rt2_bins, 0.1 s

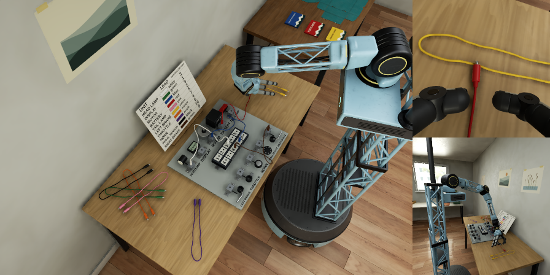R 530 -337 57, -17 -67 -72, -99 10 13, 24, tips 0 -25 158, 30 125 157, 0 22 160, -30 123 158. Base. Camera 467 1057 1657, 13 -51 -85, -97 -26 0

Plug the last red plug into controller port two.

0 128 126 126 128 128 128 216 128 128 128 128 128 128 128 128 128 128 128 128 128 128 128
